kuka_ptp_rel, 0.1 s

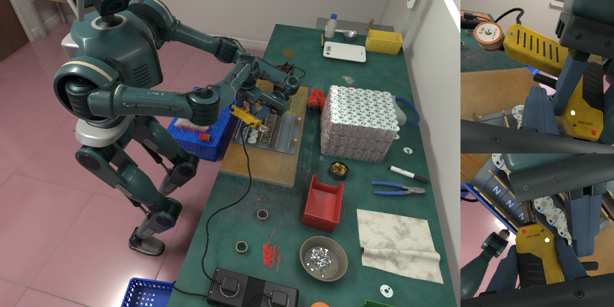R joints 86 -4 -96 75 86 -81 24, 439 110 97, 4 3 -100, 83 -56 1, 46. L joints 62 21 -69 41 137 -101 -107, 483 77 96, -54 -80 -25, -83 56 0, 0. Torso joints 340. Base. Camera 550 -822 868, -12 67 -73, 98 19 1

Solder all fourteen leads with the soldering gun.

R: GRIP(36.6)
L: GRIP(3.9)
